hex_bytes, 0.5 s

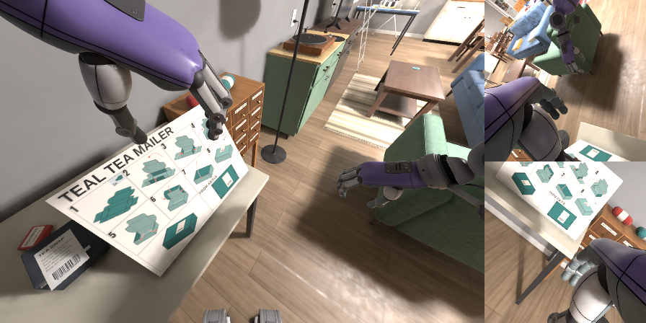R 296 376 195, 0 100 0, -87 0 50, 50, tips 15 14 124, 21 79 125, 4 79 125, -12 80 122. L -79 126 154, -12 97 20, -97 -7 -25, 70, tips 15 -4 124, 21 -89 125, 4 -89 125, -12 -90 122. Base. Head 0 50. Camera 519, 0 77 64, 100 0 0

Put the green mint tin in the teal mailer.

80080080080080080078F8008008008008008008008008008008008004957B39D55F47171B2445800800800800800800800800800800800800800800800800800
